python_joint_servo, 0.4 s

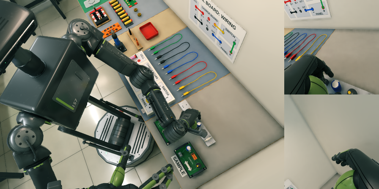R joints 46 44 -1 124 -105 74 -104, 465 -174 1278, 20 90 -39, 98 -16 13, 96, tips 15 -12 123, 21 106 124, 4 106 125, -13 107 122, -28 104 102. L joints 49 -5 -55 59 -5 -109 136, 573 68 849, 35 2 -94, 0 -100 -2, 23, tips 15 -21 125, 15 -73 125, 6 -44 74, -10 -40 66, -22 -40 59. Torso joints 460. Camera 558 -192 1749, -30 34 -89, 94 29 -20
right.servo_j([0.799, 0.775, -0.013, 2.156, -1.840, 1.292, -1.815])
right.gripper.move(0.096)
right.move_thumb(0.015, -0.012, 0.123)
right.move_index(0.021, 0.106, 0.124)
right.move_middle(0.004, 0.106, 0.125)
right.move_ring(-0.013, 0.107, 0.122)
right.move_little(-0.028, 0.104, 0.102)
left.servo_j([0.854, -0.093, -0.957, 1.027, -0.089, -1.904, 2.380])
left.gripper.move(0.023)
left.move_thumb(0.015, -0.021, 0.125)
left.move_index(0.015, -0.073, 0.125)
left.move_middle(0.006, -0.044, 0.074)
left.move_ring(-0.010, -0.040, 0.066)
left.move_little(-0.022, -0.040, 0.059)
torso.move(0.460)

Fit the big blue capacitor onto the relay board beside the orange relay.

right.servo_j([0.800, 0.776, -0.013, 2.157, -1.839, 1.293, -1.815])
left.servo_j([0.876, -0.088, -1.007, 0.983, -0.030, -1.868, 2.417])
left.gripper.move(0.012)
left.move_thumb(0.015, -0.028, 0.125)
left.move_index(0.015, -0.065, 0.125)
